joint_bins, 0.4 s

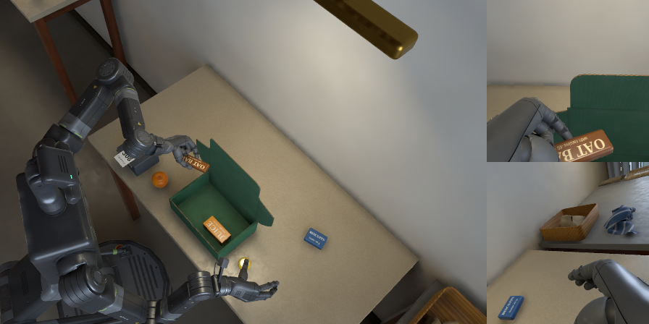R joints 27 15 14 124 10 -87 71, 540 -340 169, 71 42 -57, 50 -86 -1, 96, tips 15 -12 123, 21 106 124, 4 106 125, -13 107 122, -28 104 102. L joints 114 36 -84 128 64 -97 141, 455 71 272, 37 -43 -82, -76 -65 0, 18, tips 16 -22 124, 15 -66 125, 7 -45 63, -10 -44 56, -22 -42 51. Torso joints 247. Base. Camera 270 -662 1568, 23 45 -86, 93 -37 6

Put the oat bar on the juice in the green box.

129 128 128 128 128 127 128 255 128 128 128 128 128 128 128 128 128 128 128 128 128 128 128 122 72 122 84 115 148 119 10 128 128 128 128 128 128 128 128 128 128 128 128 128 128 128 127 128 128 128
